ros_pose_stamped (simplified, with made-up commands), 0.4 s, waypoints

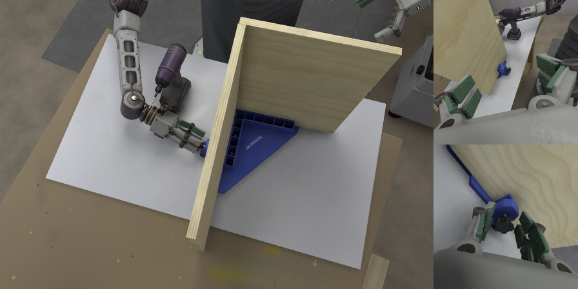R 503 -520 59, 80 54 -24, 54 -50 67, 51. L 525 20 340, -17 -79 -59, -97 23 -3, 112. Camera 877 -660 1207, -27 16 -95, 50 87 0
right_pose: {position: {x: 0.5026, y: -0.5196, z: 0.0588}, orientation: {x: 0.611, y: 0.497, z: 0.614, w: 0.053}}
right_gripper: {position: 0.0506}
left_pose: {position: {x: 0.5245, y: 0.0200, z: 0.3401}, orientation: {x: 0.547, y: -0.703, z: 0.293, w: 0.349}}
left_gripper: {position: 0.1120}

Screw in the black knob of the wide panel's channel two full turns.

right_pose: {position: {x: 0.5052, y: -0.5212, z: 0.0597}, orientation: {x: 0.657, y: 0.455, z: 0.600, w: -0.029}}
right_gripper: {position: 0.0000}
left_pose: {position: {x: 0.5248, y: 0.0198, z: 0.3401}, orientation: {x: 0.547, y: -0.703, z: 0.292, w: 0.349}}
